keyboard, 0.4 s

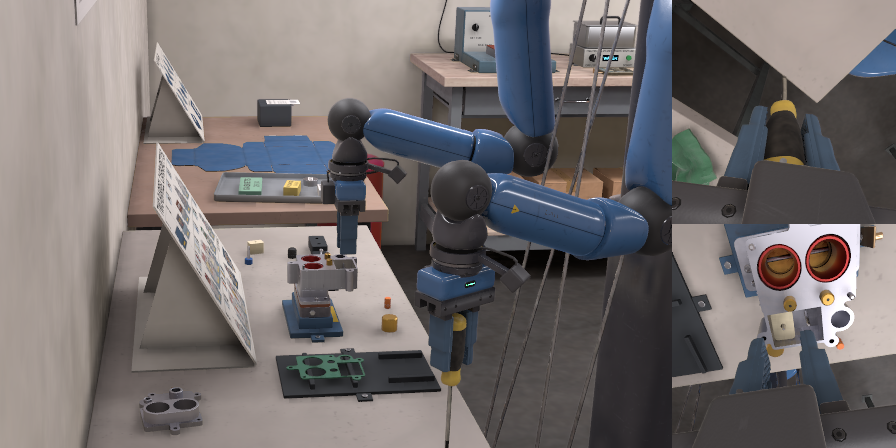R 31 591 1785, 0 100 0, -14 0 99, 28. L 162 569 1262, 0 100 0, 79 0 61, 29. Base. Camera 746, 1 30 96, 100 -2 0

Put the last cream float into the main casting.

R> r1 L> x29
